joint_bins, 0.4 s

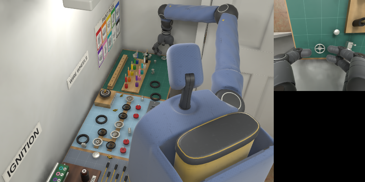R joints 113 40 -132 72 -69 24 79, 910 -493 24, 0 -1 -100, 74 67 -1, 44, tips 0 -34 159, 15 32 160, -15 32 160. Torso joints 560. Base. Camera -551 519 1249, 66 -36 -66, -47 -88 1

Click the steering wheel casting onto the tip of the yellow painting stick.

118 130 138 126 125 120 110 73 128 128 128 128 128 128 128 128 128 128 128 128 128
